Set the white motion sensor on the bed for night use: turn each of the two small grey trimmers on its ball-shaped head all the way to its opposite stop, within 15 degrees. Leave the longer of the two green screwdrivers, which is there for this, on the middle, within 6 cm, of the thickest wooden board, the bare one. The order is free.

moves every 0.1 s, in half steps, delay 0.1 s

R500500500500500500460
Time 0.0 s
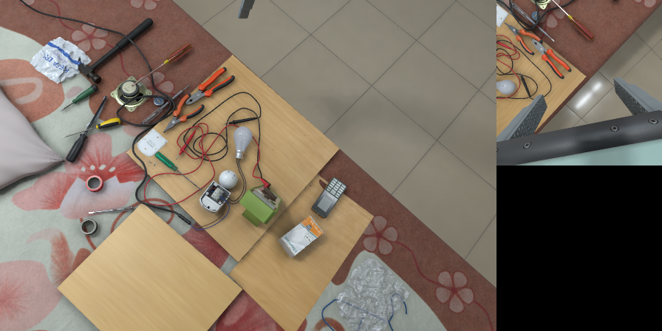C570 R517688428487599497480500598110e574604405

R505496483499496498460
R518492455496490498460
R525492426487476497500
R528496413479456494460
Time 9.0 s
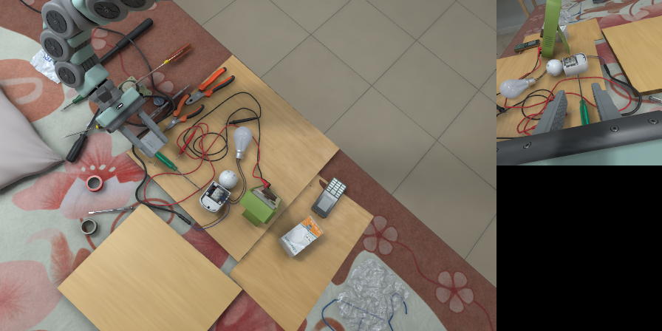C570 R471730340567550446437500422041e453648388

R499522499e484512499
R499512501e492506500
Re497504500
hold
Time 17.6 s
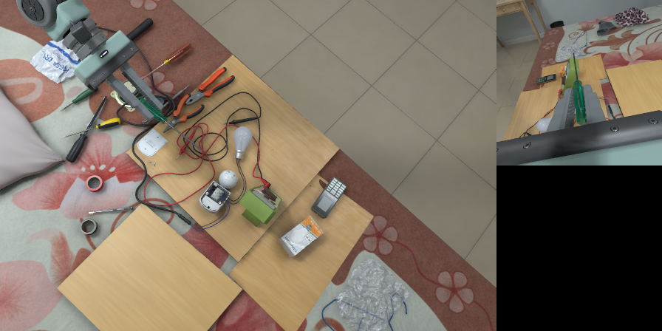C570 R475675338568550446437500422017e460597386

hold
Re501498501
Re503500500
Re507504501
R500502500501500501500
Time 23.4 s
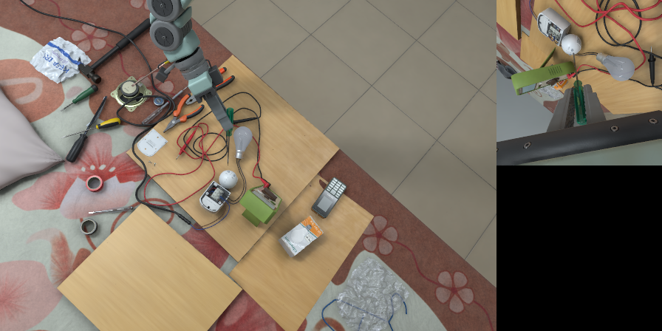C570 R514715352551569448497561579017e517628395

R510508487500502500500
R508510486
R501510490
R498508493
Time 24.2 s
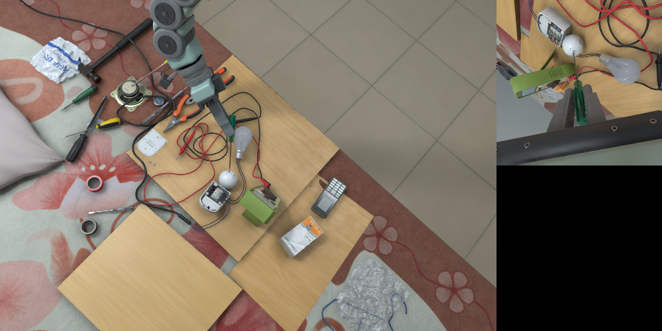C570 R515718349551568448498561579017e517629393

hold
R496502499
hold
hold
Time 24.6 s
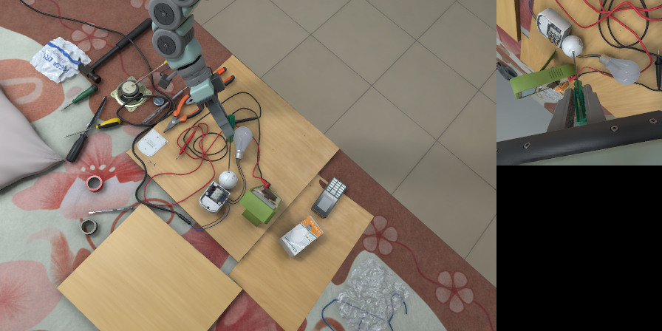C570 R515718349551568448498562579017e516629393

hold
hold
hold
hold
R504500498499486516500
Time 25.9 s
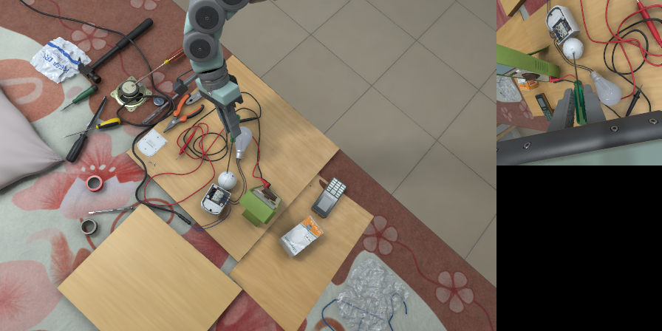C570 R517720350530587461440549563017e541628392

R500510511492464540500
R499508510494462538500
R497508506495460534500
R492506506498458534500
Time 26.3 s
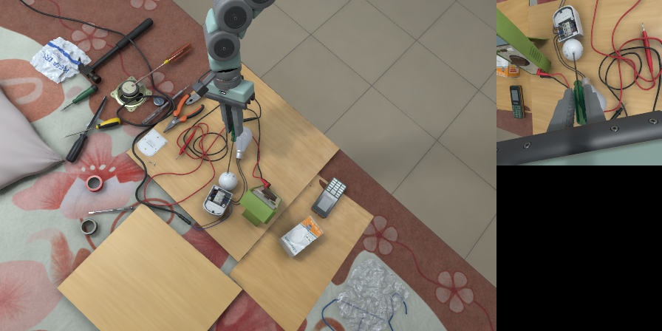C570 R518722351516591462414532541017e550627398

R492504503499458533500
R493502502499458533500
R490502502499458533500
R489500500499458533500
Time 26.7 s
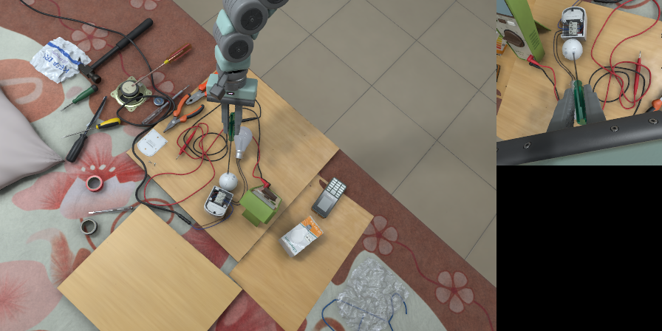C570 R516723352505593464401509512017e554626403

R489500500501458534500e504494531
R490498499501458534500
R493498499499458533500
R493498496499458533500
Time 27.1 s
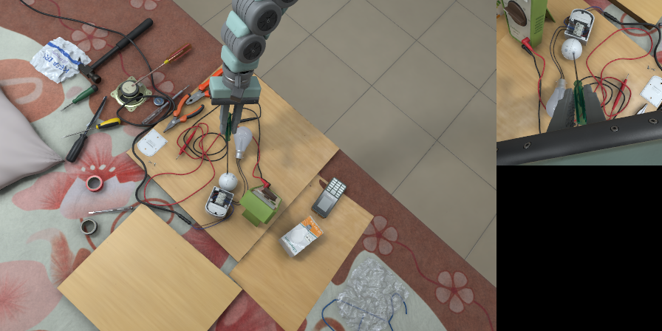C570 R513723352493593464403485481017e555624409

R491498495499458533500
R490496493499458533500
R491496495501458531500
R494496497502458532500
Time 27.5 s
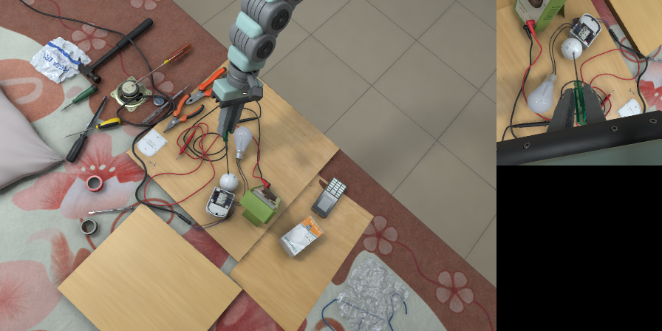C570 R511722351483590459419464454017e554624415

R496496496501460531500
R499498499500474520500
R499498499
hold
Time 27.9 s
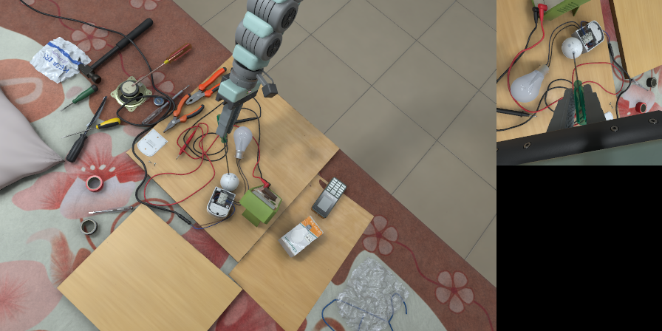C570 R510721350476586454443450435017e553623419

hold
hold
hold
hold
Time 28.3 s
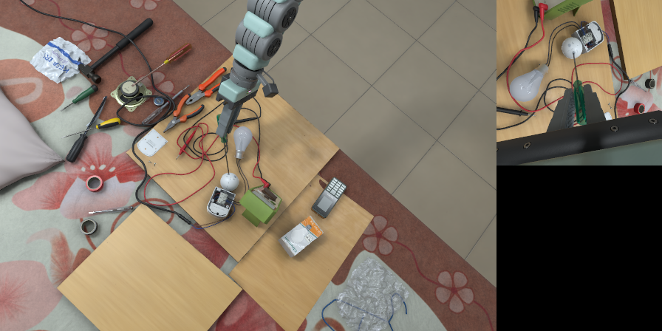C570 R510721350476586454443450435017e553623419

R493498496499480510500
R487496490499460521500
R483494489499452527500
R488494486499452524500
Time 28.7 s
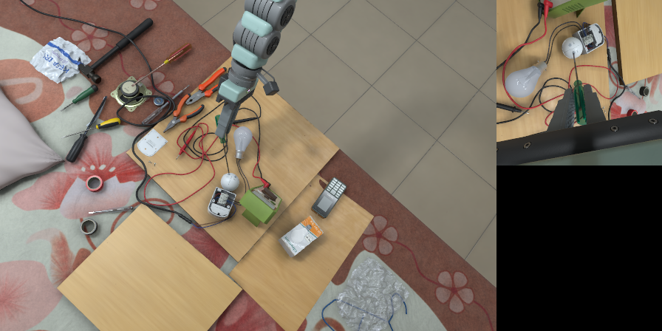C570 R509721349476584451456446428017e548622422

R490496488498452526500
R487496490496452524500
R494494489495452526500
R493492487494452527500
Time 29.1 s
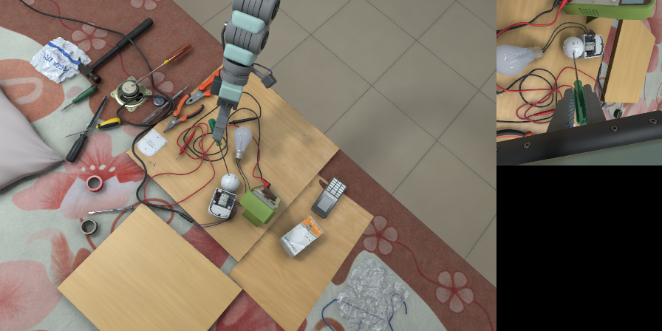C570 R507720347481579442494440420017e533621425

R497496492492452528500
R500496494492454531500
R505492491492456534500
R508494491492458534500
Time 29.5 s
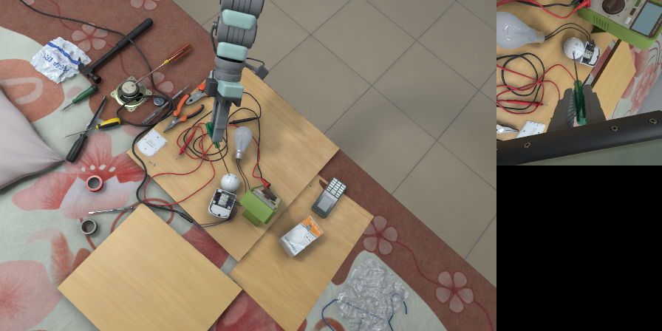C570 R506719345486573433529438427017e523620426

R507496493492456534500
R508494491491456533500
R508496494492456531500
R508496494494456533500
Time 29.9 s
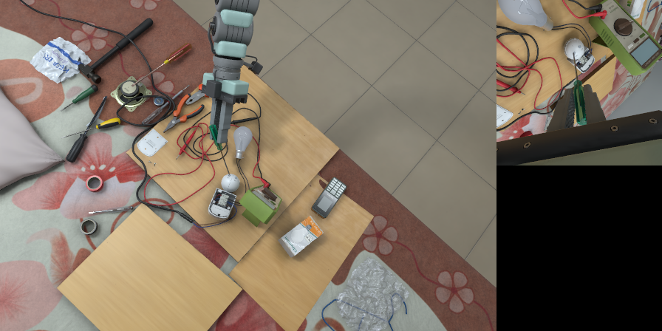C570 R507717343493565425568448448017e520621426

R510494493492456534500
R510496496492456534500
R510498498491456533500
R510498496491456533500
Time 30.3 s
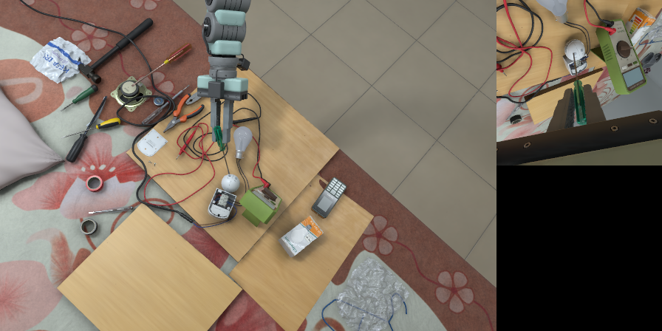C570 R509716342502561421591466477017e517622424

R511498497491456533500
R510498501492460531500
R508498500495474520500
hold
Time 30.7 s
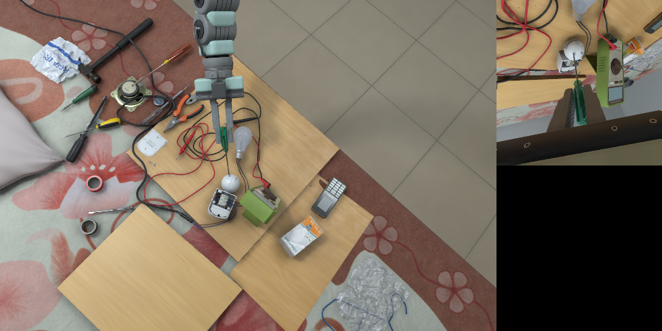C570 R511716341513558419599486505017e514623421

hold
hold
R499496504
R497490506
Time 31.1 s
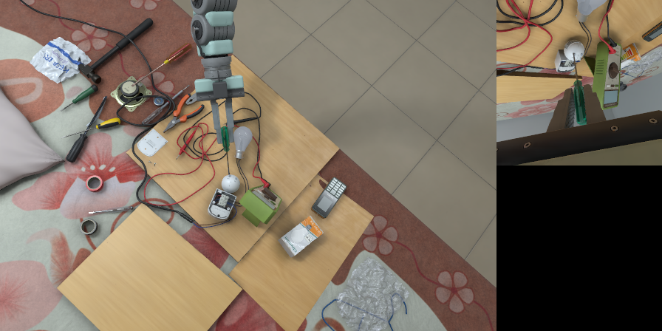C570 R512716341515557420599492513017e513623420

R499480507
R499474504
R500480500
hold
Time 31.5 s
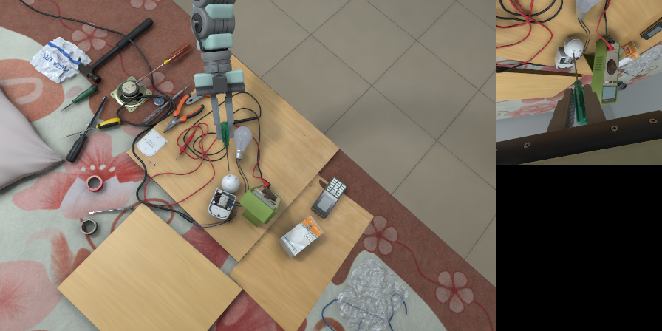C570 R512712343515558420599492513017e512620424

R501498499
hold
hold
R496502499504518487500
R493504499506536473500
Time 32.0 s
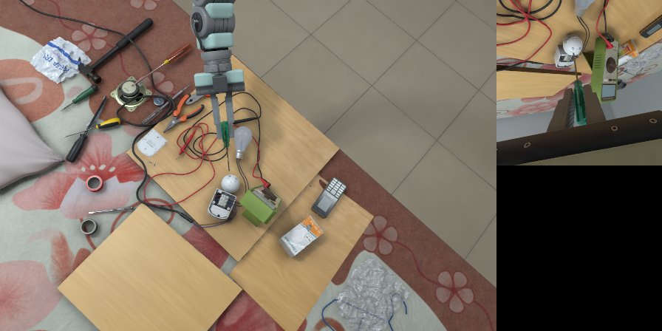C570 R512711342515557420599491512017e512619425

R492504500508546466500
R489504500508548466500
R487502502509548464500
R486506506509548464500
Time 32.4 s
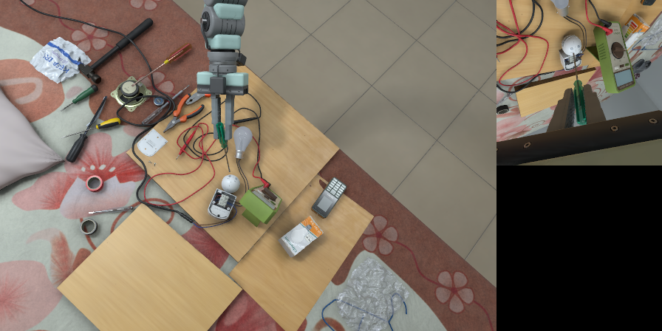C570 R510712342502560420592467478017e516619427

R487504505508546463500
R487506505508548463500
R489506506509548464500
R493506504509548464500
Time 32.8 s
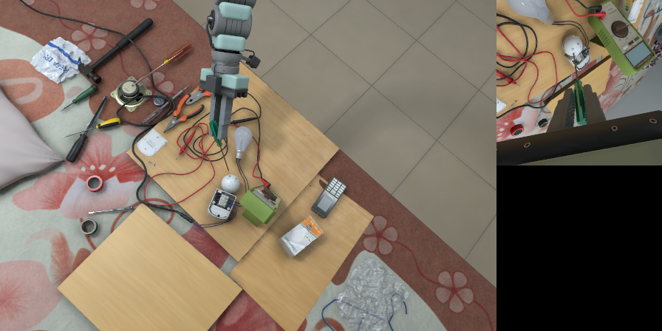C570 R507713344492566425567448447017e519618428

R493508507509546464500
R493508510509546464500
R496508510508548463500
R496508510508548463500
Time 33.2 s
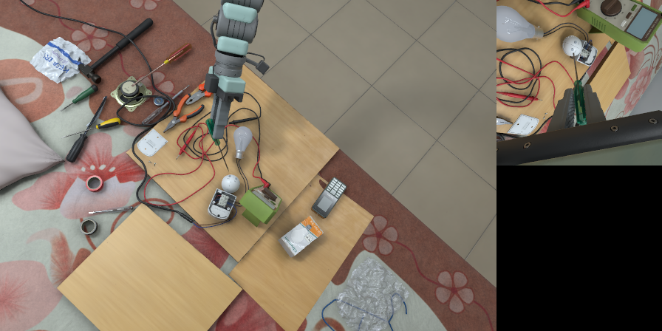C570 R505715345486572432535440429017e523617428

R497508511509548464500
R499508510509544467500
R502504504504528479500
hold
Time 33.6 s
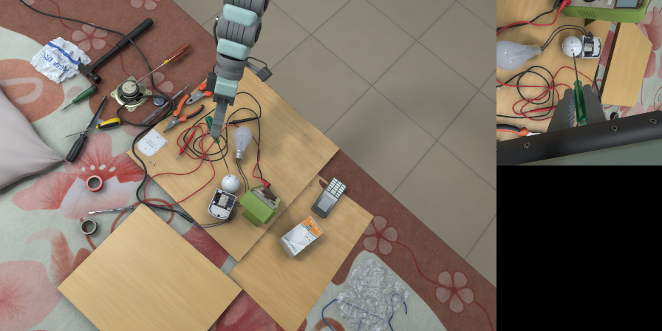C570 R505716347484580442489441420017e527617427

R499502504501500499500
hold
R500500500
R500502506501510493500
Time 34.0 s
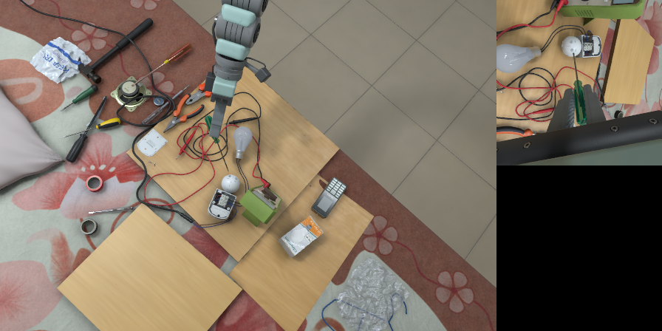C570 R505717347485581443487441420017e527617426

R499508513505528480500
R500510514508540469500e503498489
R503508511508544466500e501496487
R503506511506534473500
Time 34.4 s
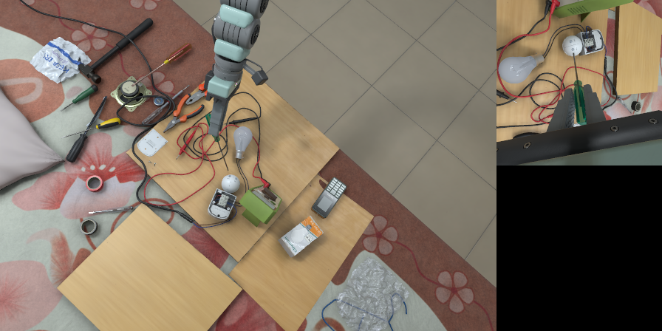C570 R505718349487585449462448423017e528617425

R504502504504518487500
hold
hold
hold
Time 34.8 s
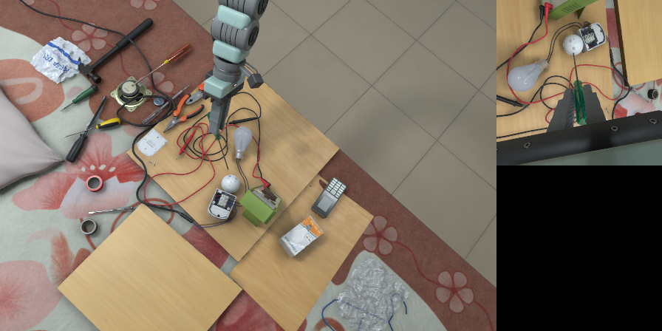C570 R506719351488587453448454428017e529617424

R499498499
hold
R503502494501504496500
R508506488503512489500
R510508484503514489500
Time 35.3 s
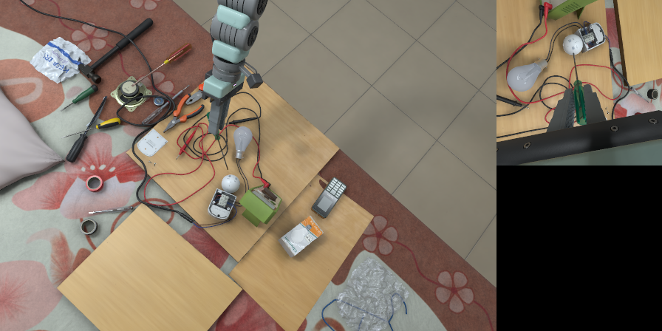C570 R506719350489588453447455428017e529617423

R507508487501508493500
R503508491
R498506496
R501504499
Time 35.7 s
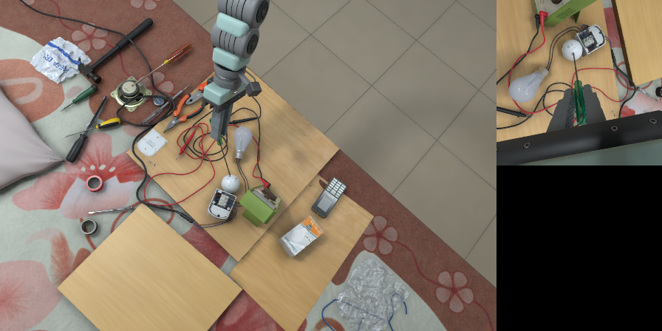C570 R507720348491589455440459431017e531619420

R500504500
hold
R499502501
R499502501
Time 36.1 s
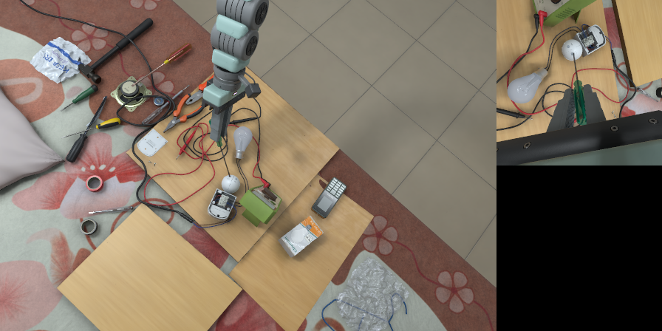C570 R507721347491589454441458431017e530619419

hold
R499502501
R499502501
hold
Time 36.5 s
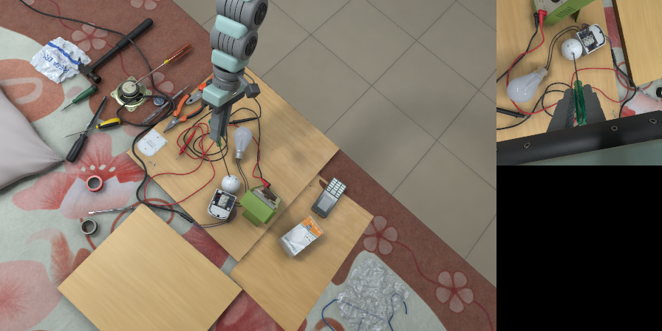C570 R507721347491589455441458431017e530619419

hold
R500502500
hold
R501502501
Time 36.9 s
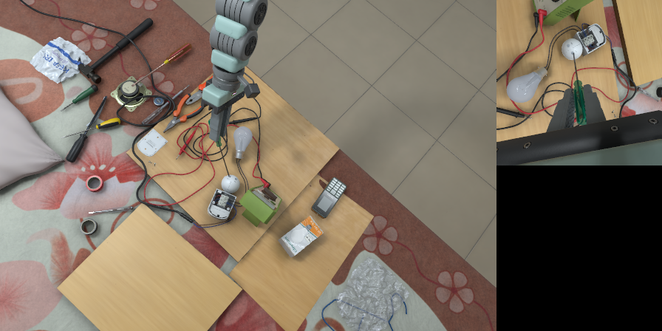C570 R507722347491589454440458431017e530619419

hold
hold
hold
R497498497497482514500
